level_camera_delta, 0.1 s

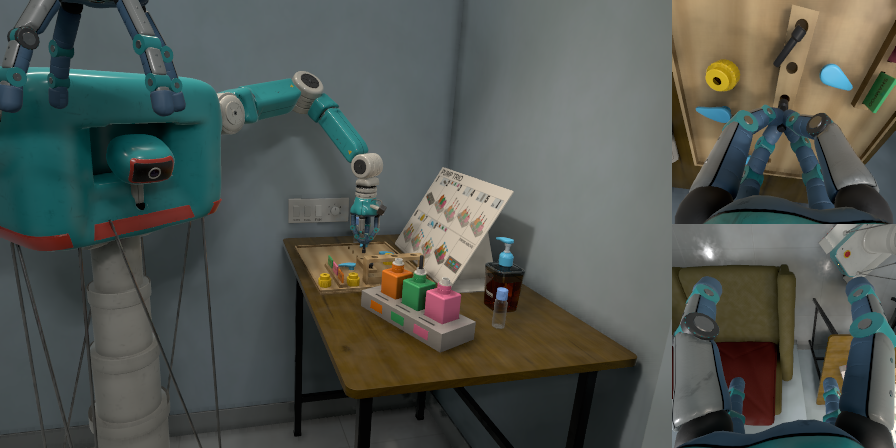R -193 6 410, 0 100 0, 54 0 84, 126, tips 0 -73 123, 72 0 123, 0 72 123, -72 0 123. L 94 390 1313, 1 100 0, -32 0 -95, 3, tips 0 6 124, 8 0 123, 0 -11 124, -8 0 124. Base. Camera 1222, 1 26 97, 100 -3 0

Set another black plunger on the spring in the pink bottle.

R500500500 L508466473500500500497t500493496i491500495m500512494r512500493 B500500500
